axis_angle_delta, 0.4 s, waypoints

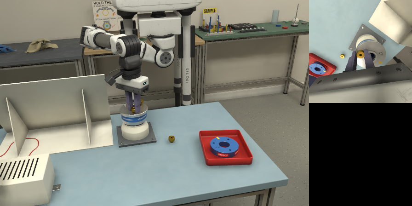R 688 -156 138, -1 0 -100, -65 -76 0, 21. Base. Camera 1557 -156 588, -89 7 -45, 10 99 -4

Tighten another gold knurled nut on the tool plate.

position: 0.0 0.1 0.0; rotation: -0.01 0.01 -1.00 17.3; gripper: 0.9
base: 0.0 0.0 0.0
